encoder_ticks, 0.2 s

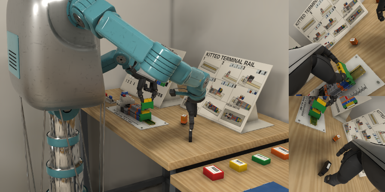R joints 36 62 -61 99 80 -38 -30, 418 -276 891, 0 -1 -100, 60 80 0, 46, tips 15 5 124, 15 89 125, 7 43 74. L joints 15 -2 -53 108 -21 -94 49, 369 -24 932, 0 0 -100, -100 -1 0, 19, tips 15 -23 124, 16 -70 125, 7 -45 64. Torso joints 419. Base. Camera -446 -1428 1402, 48 84 -27, 87 -50 0
2455,2752,1358,3172,2954,1621,1710,46,15,5,124,15,89,125,7,43,74,2221,2027,1441,3278,1810,978,2608,19,15,-23,124,16,-70,125,7,-45,64,419,0,0,2048

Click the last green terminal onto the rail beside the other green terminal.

2455,2752,1358,3173,2954,1621,1710,46,15,5,124,16,89,125,7,43,74,2210,2035,1437,3254,1799,1007,2624,4,17,-45,118,19,-48,118,7,-45,64,419,0,0,2048
